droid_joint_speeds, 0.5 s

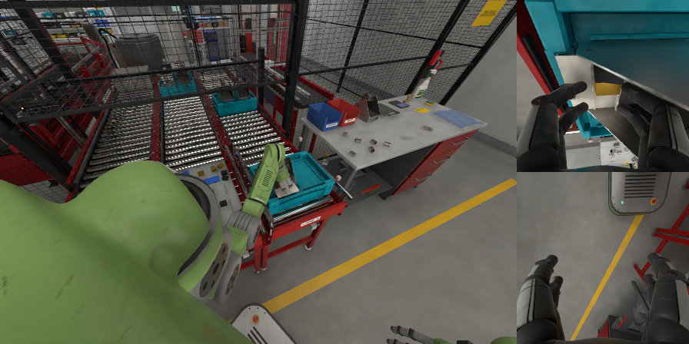R joints 19 -40 67 90 108 162 -1, 354 -292 171, 0 0 -100, 0 100 0, 126, tips 18 -74 147, 18 74 147, -18 74 147, -18 -74 147. L joints 21 8 40 64 152 115 5, 604 358 164, 34 -4 -94, 44 89 12, 49, tips 18 34 147, 18 -31 147, -18 -31 147, -18 31 147. Torso joints 790. Base. Head 43 46. Camera 92 56 838, 51 48 -72, 68 -73 0

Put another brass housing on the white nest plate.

[0.00, 0.00, 0.00, 0.00, 0.00, 0.00, 0.00, 0.00, 0.000, 0.000, 0.000, 0.000, 0.000, 0.000, 0.000, 0.000, 0.000, 0.000, 0.000, 0.000, -0.04, 0.09, 0.17, -0.13, -0.30, 0.37, -0.16, 0.62, 0.000, -0.006, 0.000, 0.000, 0.000, 0.000, 0.000, 0.000, 0.000, 0.000, 0.000, 0.000, 0.000, 0.000, 0.000, 0.000, 0.00, 0.00]
